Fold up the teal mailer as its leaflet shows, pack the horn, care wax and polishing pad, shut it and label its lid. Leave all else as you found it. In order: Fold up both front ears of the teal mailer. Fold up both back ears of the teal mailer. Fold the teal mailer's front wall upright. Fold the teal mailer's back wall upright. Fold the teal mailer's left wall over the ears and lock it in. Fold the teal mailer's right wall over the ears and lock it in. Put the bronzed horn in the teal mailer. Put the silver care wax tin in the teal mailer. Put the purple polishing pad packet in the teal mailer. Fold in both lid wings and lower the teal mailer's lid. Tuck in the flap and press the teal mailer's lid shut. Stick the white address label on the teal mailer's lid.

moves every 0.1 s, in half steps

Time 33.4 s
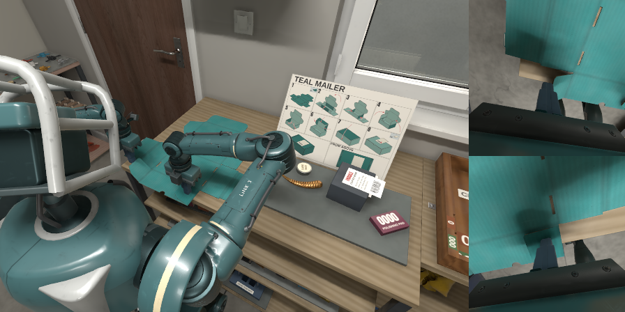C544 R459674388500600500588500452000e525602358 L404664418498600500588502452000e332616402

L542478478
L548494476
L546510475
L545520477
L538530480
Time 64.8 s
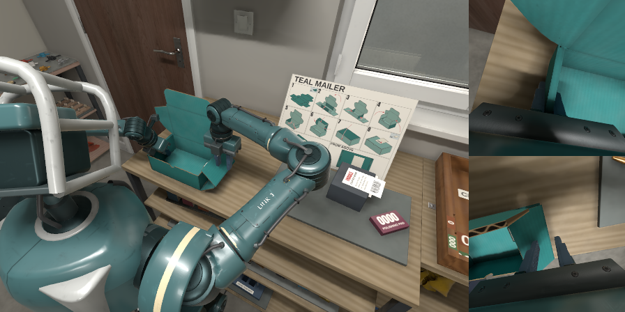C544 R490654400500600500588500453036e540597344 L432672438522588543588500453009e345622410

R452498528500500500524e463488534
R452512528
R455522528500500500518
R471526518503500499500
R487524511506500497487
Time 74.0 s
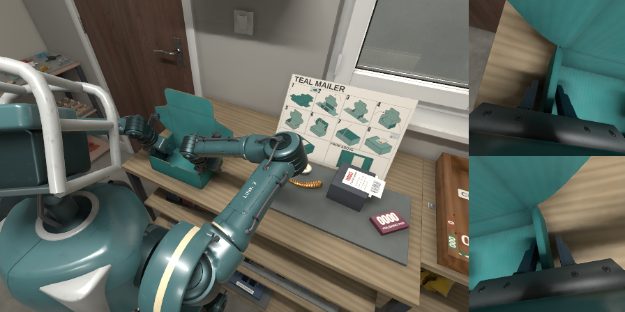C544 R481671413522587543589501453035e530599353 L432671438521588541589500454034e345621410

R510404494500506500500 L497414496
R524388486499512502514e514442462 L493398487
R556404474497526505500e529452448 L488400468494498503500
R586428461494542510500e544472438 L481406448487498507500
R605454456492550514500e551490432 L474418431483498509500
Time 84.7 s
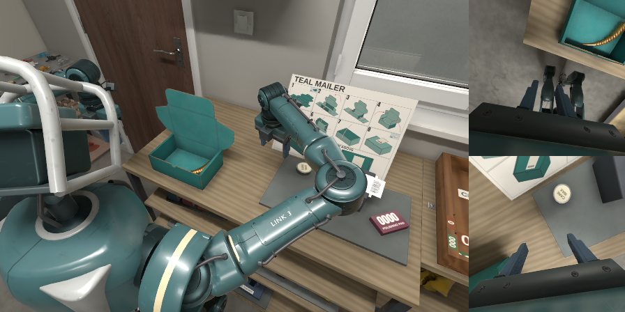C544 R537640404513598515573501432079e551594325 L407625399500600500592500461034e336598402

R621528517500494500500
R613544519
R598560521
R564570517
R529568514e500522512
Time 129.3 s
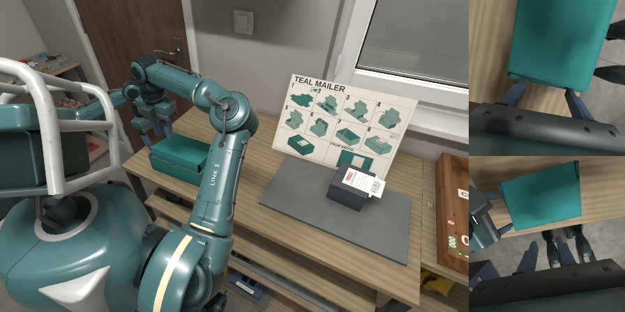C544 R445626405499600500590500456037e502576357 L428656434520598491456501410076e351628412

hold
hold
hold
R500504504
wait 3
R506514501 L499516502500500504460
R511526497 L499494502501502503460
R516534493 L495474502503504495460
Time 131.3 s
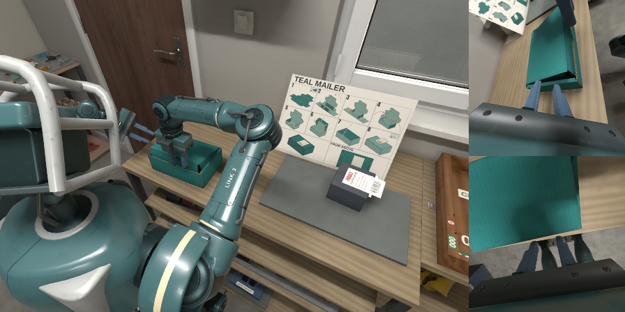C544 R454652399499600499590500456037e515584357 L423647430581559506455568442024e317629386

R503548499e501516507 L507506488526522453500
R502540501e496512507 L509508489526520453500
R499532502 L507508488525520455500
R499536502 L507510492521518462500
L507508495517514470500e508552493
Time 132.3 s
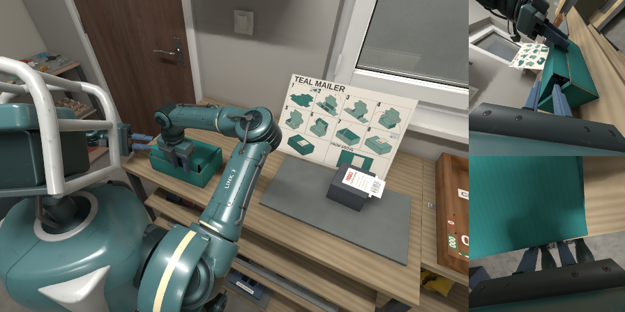C544 R454657399500600501590501455037e515586358 L426649426599513495486595473024e314638379

L515502502
L522504501e512524507
L524504502e515530506
L529506502
L531506501
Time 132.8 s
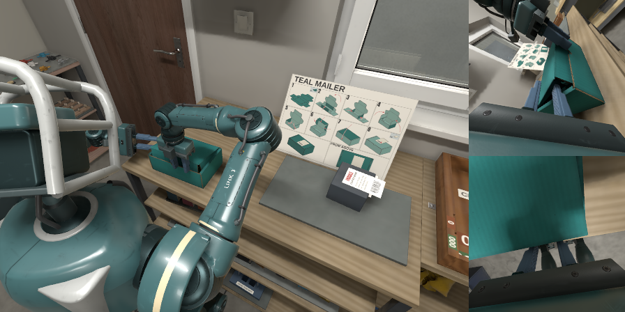C544 R454657399500600501590500455037e515586358 L430650425599513495486595473024e317643381

L528504499e516522509
L521502500500500500476e513522505
L513500501e508516502
L507500504e506512501
L504496505496500500500e504508500
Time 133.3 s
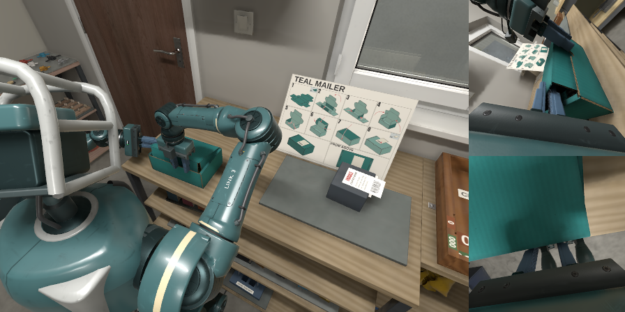C544 R454657400500600501590501455037e515586358 L435650425599514495485595473006e320648383

L503492506489498503500e504500505
L506484510479498509500e506488515
L507478513471498511500e509474525
L507476513465498513500
L506478510465498513500
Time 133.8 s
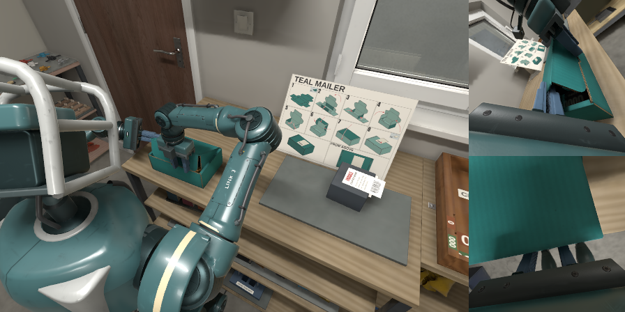C544 R454657400500600501590501455037e515586358 L435644427597522491476587457005e322643387

L507482508469498510500
L505486507475498509500
hold
L502500501491498500500
L502502501
hold
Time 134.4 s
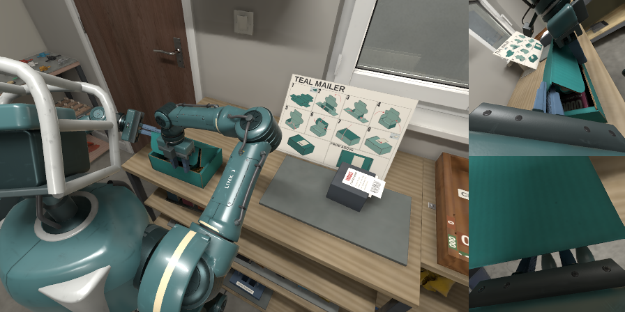C544 R454657400500600501590501455037e515586358 L436641428595528488470578445005e324641391

hold
Re513542514
Re521570521
Re523582520
Re520586518
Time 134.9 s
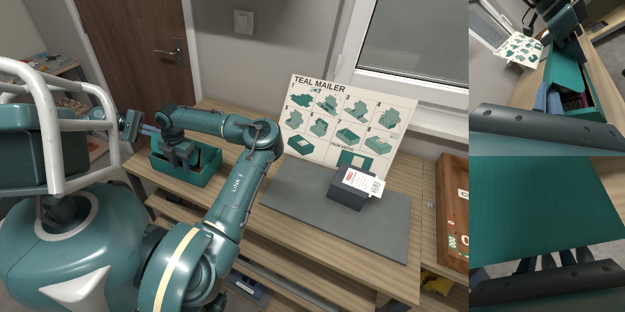C544 R454657400500600501590500455037e518594360 L436641428595528488470578444005e324641391

Re516588516
Re510590515
R498528499497500501480e506572510
R499510497500500500500e503524502 L501502503
R494492494506500497500 L502502505
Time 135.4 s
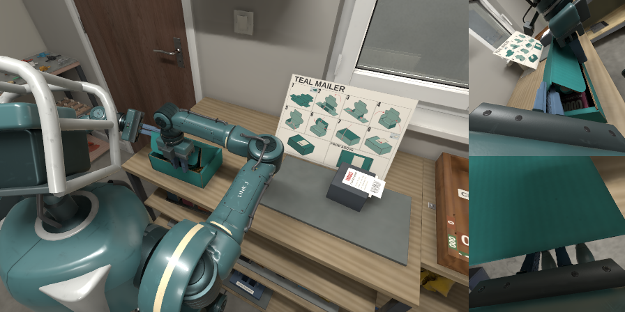C544 R454657399500600502590501455028e520608363 L436641428595528488470577444005e324641391

R485478489518500492500
R470472488531500485500
R453482490538500482500 L500506500
R442492502536500481500 L501504503496500500500
R439498523532500484500 L503498506489500503500
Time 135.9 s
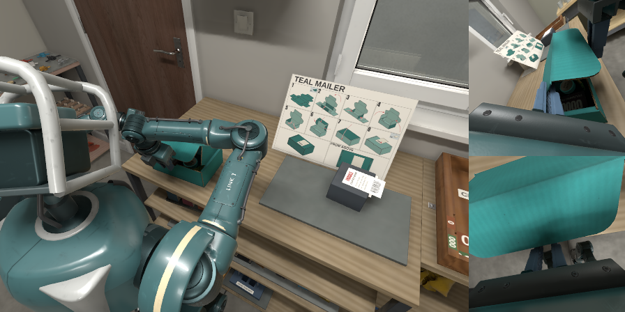C544 R444652397514595529590501456017e510599365 L436640428595528488471577443005e324641391

R441502540528500486500 L506494510480500507500
R440504547525500489500 L507488516471500511500
R439504548524500490500e418490512 L510486519468500512500
R438504550522500489500 L511488522468500512500
R442504546521498491500e424510508 L510490519468500512500
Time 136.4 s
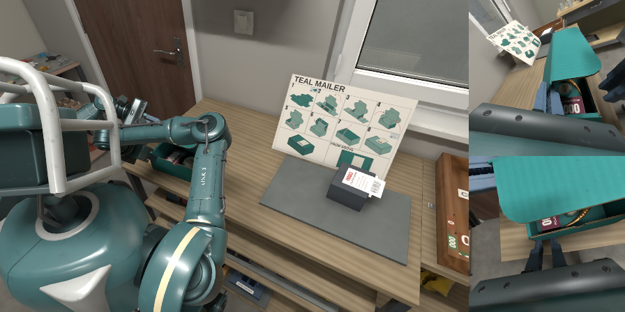C544 R426653411525582551589500455017e488596369 L439636433591536481462556426005e331639398

R453504540518498492500e440516505 L508494518472500509500
R468502528512500495500 L507498513480500507500
R483500514 L503502506
L501506503493500501500
L500506500
hold
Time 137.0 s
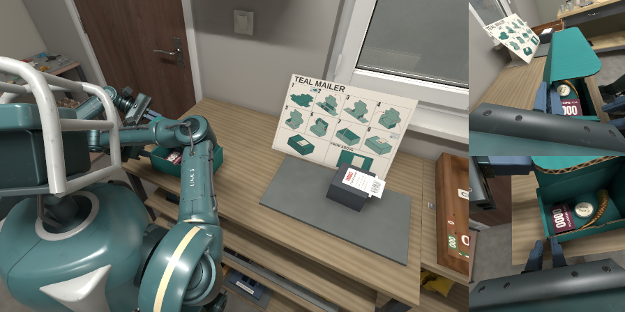C544 R420653415527577557590501456017e478598370 L440634435590538477460546421005e336638402

hold
hold
R501502498
hold
R501500498
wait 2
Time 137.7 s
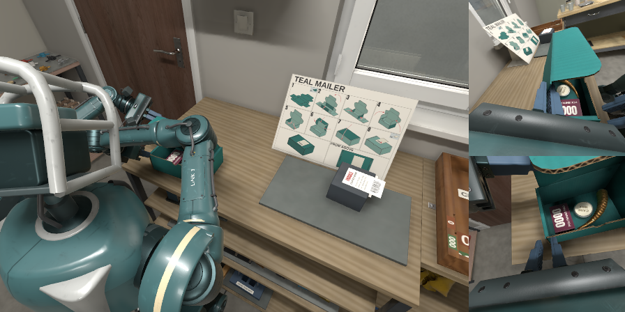C544 R420653415527577557590501456017e478598370 L440634435590538477460546421005e336638402

R505500512494498503500
R513498526488498505500
R519504536488498505500
R521516539491496504500
R519530536500498500500
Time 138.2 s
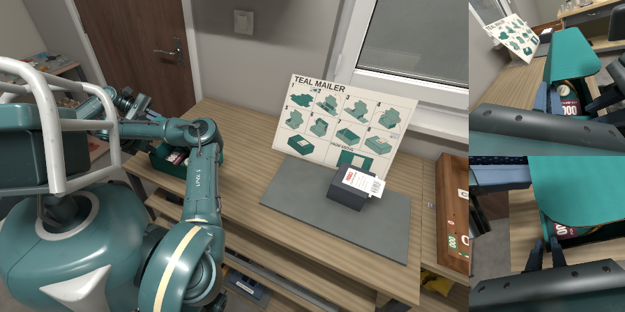C544 R425655423523583551591501458017e482601370 L440634435590538477460546421005e336638402

R515540531509500496500
R510546526504500497500
R511548525494500503500e503520504
R510548524490500506500e503522504
R510546524490500506500
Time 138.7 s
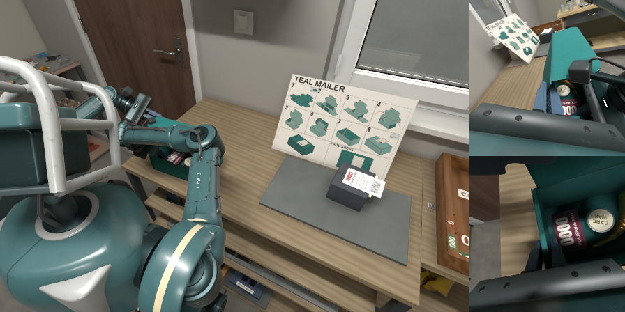C544 R428666429523583550590501457017e482607372 L440634435590538477460546421005e336638402

R508540518491498504500
R507530516494500503533
R504516509496500503500
hold
hold
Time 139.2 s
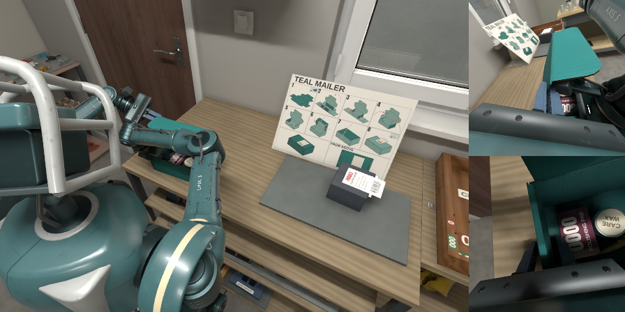C544 R429672432521586546591501458038e483611372 L440634435590538477460546421005e336638402

hold
hold
hold
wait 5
R498484492505500498494
R492464482509500496500
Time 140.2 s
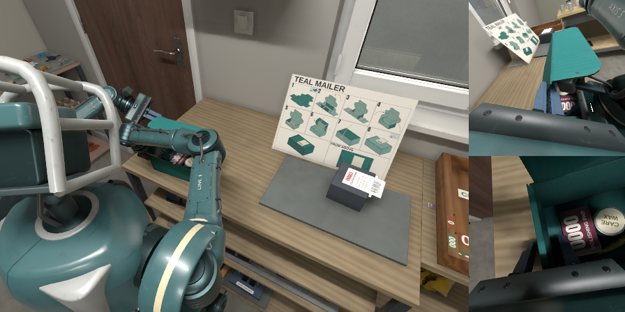C544 R429671431521586547591501458045e483611372 L440634435590538477460546421005e336638402

R486444472513500493500
R485432464516500493500
R485430457515498494500e496450491
R485436453e499454490
R492450441494500503500e509466491
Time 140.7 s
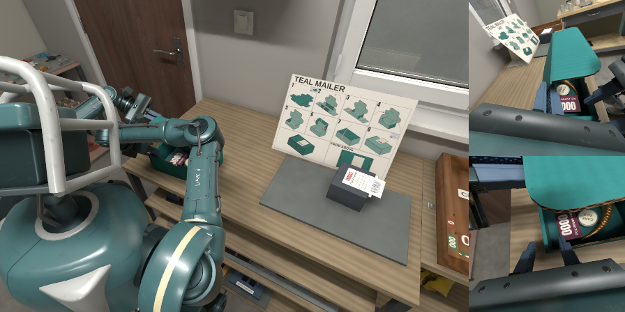C544 R425654421525579557591501459044e483599370 L440634435590538477460546421005e336638402

R500462431480502507500 L500508500498500499500
R507470426474500510500 L498512495505500496500
R509468427470500513536 L495516488514500492500
R517460441464500515500 L492522482524500486500e465508472
R523450458461500517500 L489528478530500483500
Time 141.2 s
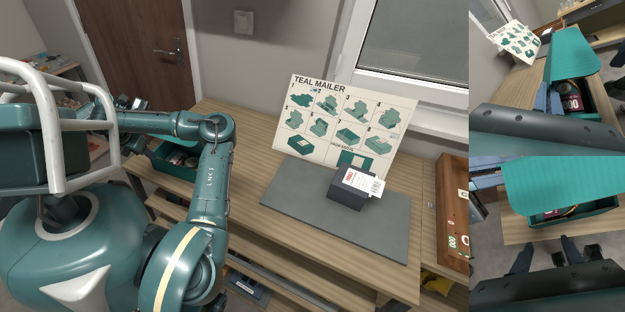C544 R427642401515593533591500459059e492596369 L438636432592534483464561429005e331639398

R530446471460500519500e544480488 L488532477535500483500
R532450484461500517500e537478486 L489532478534502485500
R537472507466502515500e533502493 L493528484527502488500
R542500528473502512500e527522501 L494524490519500490500
R540518539480500507500
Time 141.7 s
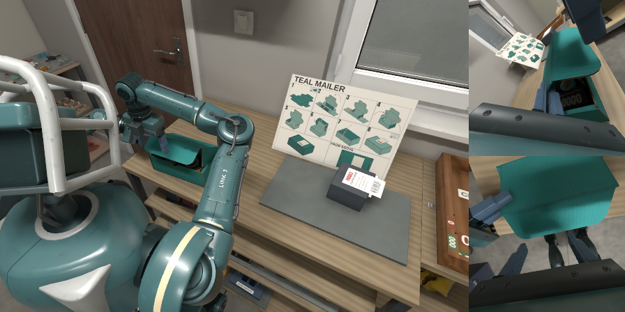C544 R437634402501600503591501458080e502595367 L436642427596526491473581449005e323641390

R528522536488500505500 L498510499501500498500
R515518522494500503500
hold
hold
R499500502
hold
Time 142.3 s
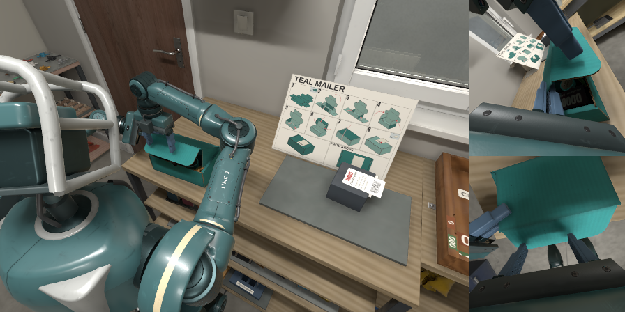C544 R440637405499600499591501458080e503599367 L436642427596526491473582449005e323641389

R501506503
R500516504
R502528508
R505534512
R508534518
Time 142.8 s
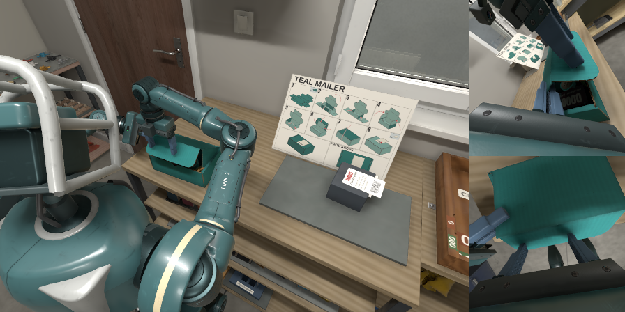C544 R441642407499600499591501458080e504601368 L436642427596526491473582450005e323641389

R510534524
R510526526
R511518522
R507516513 L497512498504502497500
R501520503 L496518495510502494500
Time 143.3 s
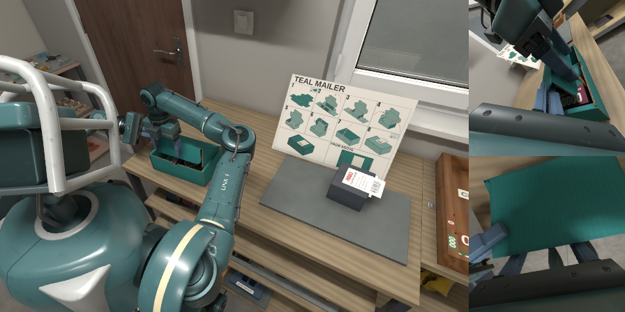C544 R442648412499600499591501458080e503605369 L436642427596525491474583451005e323642389

R498524495 L495522493516500493500
R498524492 L496524491518500492500
R496524491 L495526493518502492500
R495520488 L495526493517502491500
R498498483 L496522495514500492500
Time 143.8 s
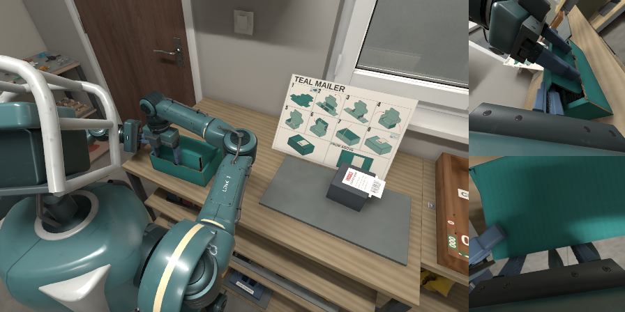C544 R441654409499600499591501458080e505608369 L435647425598519495481592465005e320645384

R505474480e510480494 L497520496510500494500
R515448485e515468490
R526440498e516466488 L498510499
R536456525 L497508501497500501500
R543484547
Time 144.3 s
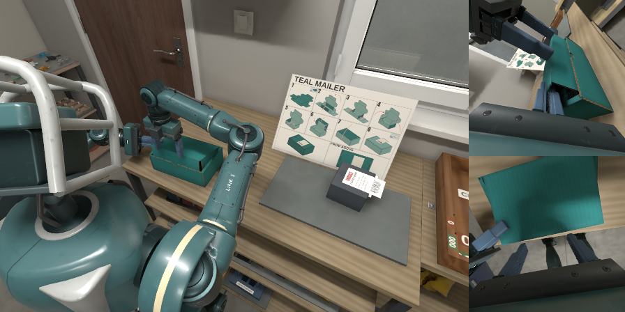C544 R446643408499600499591501458080e508602367 L435649425599515496485595473005e320647382

R531510543
R518526526
R508520511
R503508504
hold
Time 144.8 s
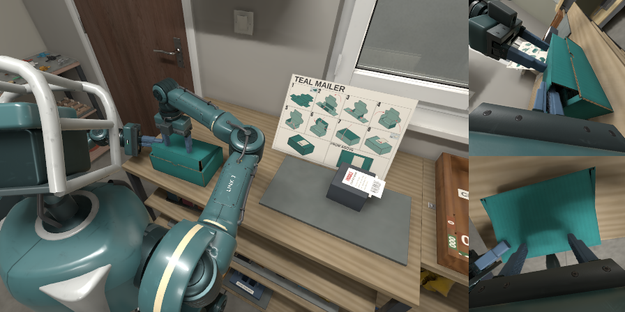C544 R451646414499600499591501458080e508604367 L435649425599515496485595473005e320647382

hold
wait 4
L500500500500500500500
hold
hold
R498498499 L499500502
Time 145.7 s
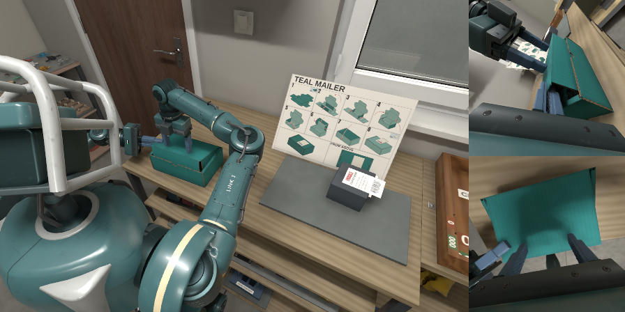C544 R451646414499600499591501458080e508604367 L435649425599515496484595473005e320647382

L499500502498500499521
hold
hold
hold
hold
